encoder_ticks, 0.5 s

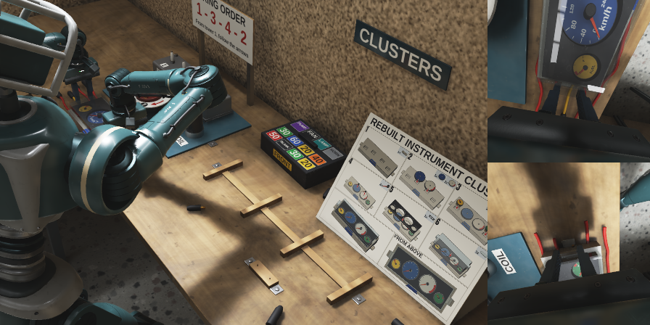R joints 100 11 -108 98 -82 74 24, 406 13 50, 0 -1 -100, -86 51 0, 31. L joints 82 41 -83 70 -96 90 -92, 569 293 50, 0 1 -100, -86 50 1, 31. Torso joints 369. Base. Camera -702 -863 1049, 72 34 -61, 43 -91 0
3187,2174,822,3158,1116,2885,2325,31,2984,2514,1099,2840,953,3069,1002,31,369,0,0,2048

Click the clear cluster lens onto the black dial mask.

3185,2173,823,3154,1121,2889,2325,42,2983,2513,1099,2838,952,3068,1001,42,370,0,0,2048
